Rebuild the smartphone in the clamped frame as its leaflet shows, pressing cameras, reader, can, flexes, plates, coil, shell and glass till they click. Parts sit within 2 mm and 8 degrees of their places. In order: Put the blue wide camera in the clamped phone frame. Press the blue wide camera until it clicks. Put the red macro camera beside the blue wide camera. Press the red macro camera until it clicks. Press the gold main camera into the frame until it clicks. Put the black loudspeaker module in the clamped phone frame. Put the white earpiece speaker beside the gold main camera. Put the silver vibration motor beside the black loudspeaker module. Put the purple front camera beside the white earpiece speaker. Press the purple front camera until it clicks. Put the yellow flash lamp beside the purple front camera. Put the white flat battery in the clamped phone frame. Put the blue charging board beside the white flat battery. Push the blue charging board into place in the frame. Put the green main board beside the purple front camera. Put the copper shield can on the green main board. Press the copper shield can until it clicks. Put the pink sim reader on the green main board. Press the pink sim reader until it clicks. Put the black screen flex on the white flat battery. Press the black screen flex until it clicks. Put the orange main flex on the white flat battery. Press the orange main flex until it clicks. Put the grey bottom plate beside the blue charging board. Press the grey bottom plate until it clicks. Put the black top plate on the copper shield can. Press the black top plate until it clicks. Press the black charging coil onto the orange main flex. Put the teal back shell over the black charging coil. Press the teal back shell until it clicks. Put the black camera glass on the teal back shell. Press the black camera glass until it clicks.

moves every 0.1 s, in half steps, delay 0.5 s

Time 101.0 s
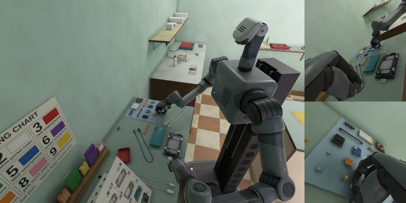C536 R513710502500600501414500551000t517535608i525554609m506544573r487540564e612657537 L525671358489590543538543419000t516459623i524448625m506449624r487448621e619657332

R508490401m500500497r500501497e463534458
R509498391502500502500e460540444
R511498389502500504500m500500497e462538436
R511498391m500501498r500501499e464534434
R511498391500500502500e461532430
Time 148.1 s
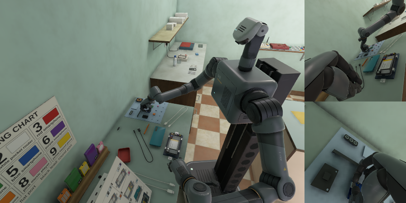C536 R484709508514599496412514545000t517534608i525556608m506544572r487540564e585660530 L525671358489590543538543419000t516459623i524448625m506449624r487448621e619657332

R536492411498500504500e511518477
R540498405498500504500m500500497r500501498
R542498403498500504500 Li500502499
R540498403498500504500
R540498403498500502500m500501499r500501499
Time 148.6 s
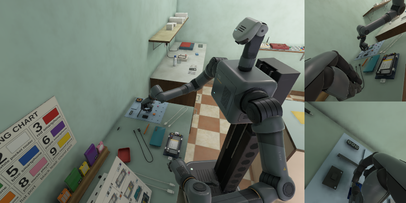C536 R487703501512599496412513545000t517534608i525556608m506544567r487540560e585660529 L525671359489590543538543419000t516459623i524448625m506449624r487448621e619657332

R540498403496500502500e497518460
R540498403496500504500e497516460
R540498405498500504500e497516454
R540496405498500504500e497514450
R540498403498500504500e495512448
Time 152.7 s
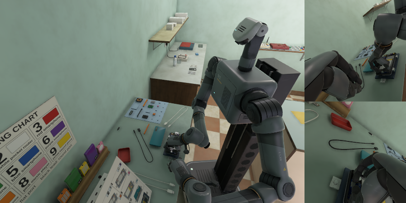C536 R525706408496600501414496550000t517535607i525557609m506545563r486543556e580670478 L525671358489590543539543419000t516459623i524448625m506449624r487448621e619657332

Rt500498500m500499505r500499505
Rm500499507
Rr500499505
R500496500i500502500
R500490500
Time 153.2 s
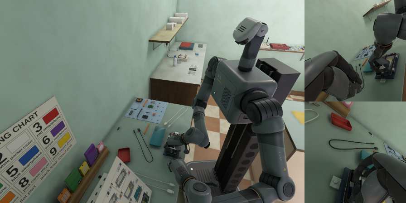C536 R525706408496600501414496550001t517534608i525558609m506545563r486543556e580671478 L525671358489590543538543419000t516459623i524448625m506449624r487448621e619657332

R500488500
Rm500500502r500499502
Rt501500500m500500503r500499503 Li500502499
Ri500499500m500500503
Rm500500502r500500502
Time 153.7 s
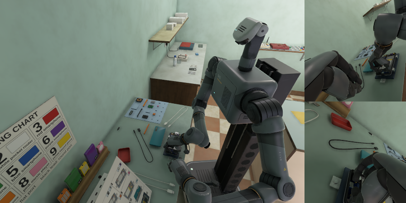C536 R526706408496600501414496550003t517532608i525560609m506544570r487541562e580671478 L525671358489590543538543419000t516459623i524448625m506449624r487448621e619657332

R500494500
R500482500m500500501r500500501
R500472500
R500470502
R500478502
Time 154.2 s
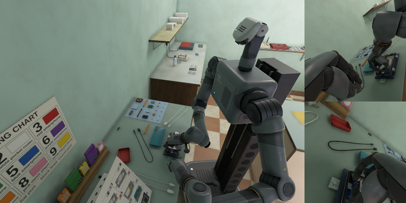C536 R525705408496600501414496550004t517532608i525561609m506544573r487540565e580670478 L525671358489590543538543419000t516459623i524448625m506449624r487448621e619657332

R500490500
hold
hold
Ri500501501
Rt512504503i501510506m500500505r500500502
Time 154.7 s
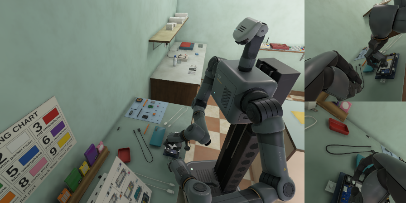C536 R525698408496600501414496550004t517532608i525560609m506544575r487540566e579670477 L525671358489590543538543419000t516459623i524448625m506449624r487448621e619657332

Rt534521500i503539510m500511531r500499515
Rt544538489i506561500m500554549r499526546
Rt534551474i507566481m500596527r494576545
Rt506552467m500594492r492596515
Rt492536475r493576482
Rt492514491m500511492r497527486
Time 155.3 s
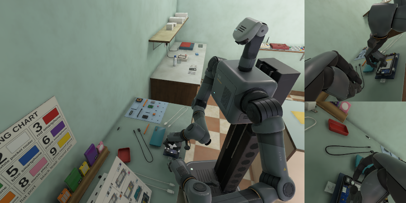C536 R525698408496600501414496550006t533537611i526576617m506544586r487539571e579670477 L525671358489590543538543419000t516459623i524448625m506449624r487448621e619657332

Rt495500501i499490510m500493506r499505495
Rt496486509i496461526m500454520r502481512
Rt489472511i493430528m500413501r506432512
Rt478461507i492422513m500414467r508408478
Rt468458497i495448501m500447455r505430454
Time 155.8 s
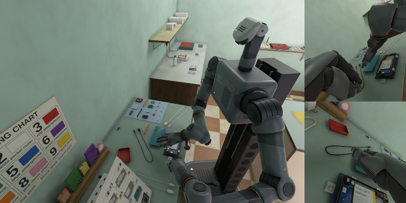C536 R525698408496600501414496550028t561601575i533641598m506649605r479639602e579670477 L525671358489590543538543419000t516459623i524448625m506449624r487448621e619657332

Rt477472495i498477496r502473455
Rt487485495
Rt492495494i500502500m500499494r500500493 Li500503499
Rt491495494i501509503m500500495
R500506500500500496500i501511504e490496505
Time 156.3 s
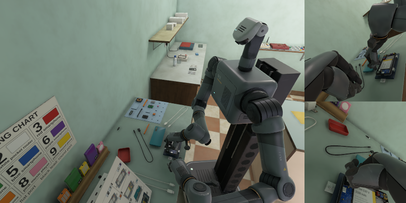C536 R525698408496600501414496550000t543568587i525563628m506551597r487552600e579670477 L525671358489590543538543419000t516459623i524448625m506449624r487448621e619657332

R500512500499500492500t492496496i501513505e486496505
Rt492495495e492498503
Rt493494496i501514506
Rt493494494i501515506
hold
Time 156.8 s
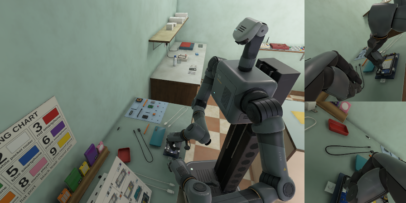C536 R526699408498600501414497550000t534546586i523537619m506544576r487541567e578670477 L525671358489590543538544419000t516459623i524448625m506449624r487448621e619657332

Rt494494496
Rt494495495i501517506
Rt495495496
Rt495494495i501518507
hold
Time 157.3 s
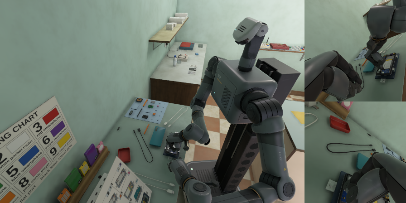C536 R525700408500600501414499551000t535544585i523536619m506544575r487541567e577669478 L525671358489590543538543419000t516459623i524448625m506449624r487448621e619657332

hold
R494504504t495496496
R488508507t495495495
R486516507
R488520507
R494516506
R498508504
R498502504
R498502506i502520508
R498500506i502521508
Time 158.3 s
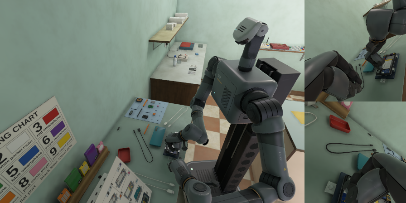C536 R524702409500600501414499550000t535543585i523535618m506544575r487541567e577669479 L525671358489590543538543419000t516459623i524448625m506449624r487448621e619657332

R498500504t495497496
R496506506t497497498i501517506
Ri501514505
R494506504t499497498i501514504
R496504502t499499498i501512504
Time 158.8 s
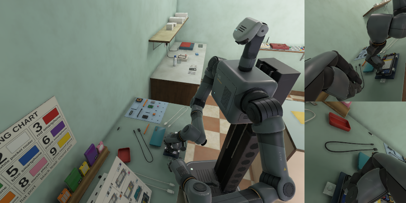C536 R523704410500600501414499550000t534541583i523538620m506544575r487541567e577670480 L525671358489590543538543419000t516459623i524448625m506449624r487448621e619657332

R498496502t499498498i501515505
R496490502t499498498i501514504
R496492502t498500498
Rt498501498i501512503
Rt497501498i501514504
